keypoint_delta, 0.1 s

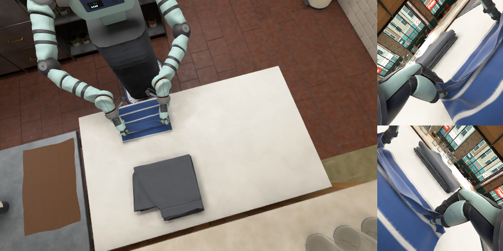R -358 1056 283, 7 98 -16, 42 -18 -89, 0, tips 13 28 106, 18 41 105, 4 42 106. L -161 1053 339, 1 98 -18, -9 18 98, 0, tips 12 -34 103, 17 -47 104, 2 -47 104. Base. Camera 1943, -4 96 28, 100 4 0

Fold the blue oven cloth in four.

R504509489498501505498502504t504538480i497479488m500487492 L501508489502501504502502504t505472484i500518491m502509496 B500500500
